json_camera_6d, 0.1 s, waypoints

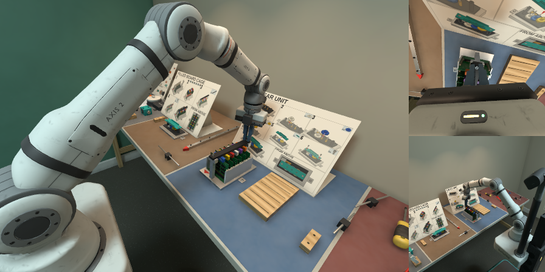R 176 6 766, -3 86 51, 83 31 -47, 7. Base. Camera 517, 3 -86 -51
{"arm": {"position": [0.176, 0.006, 0.766], "rotation": [0.561, -0.402, 0.724, 0.827, 0.309, -0.469], "gripper": 0.007}, "base": [0.000, 0.000, 0.000]}

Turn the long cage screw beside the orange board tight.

{"arm": {"position": [0.177, 0.007, 0.767], "rotation": [0.554, -0.401, 0.729, 0.831, 0.306, -0.464], "gripper": 0.015}, "base": [0.000, 0.000, -0.001]}
